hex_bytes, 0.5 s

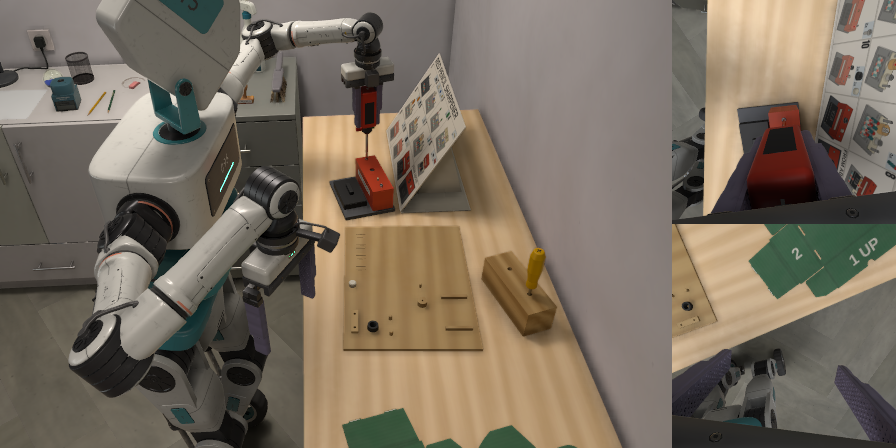R -103 793 713, 0 100 0, -49 0 -87, 128. L 61 888 1500, 0 100 1, 96 0 29, 42. Base. Camera 1094, -2 64 77, 100 3 0

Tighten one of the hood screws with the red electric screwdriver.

8008008008008008000007FF80080F800800800BFA800800800
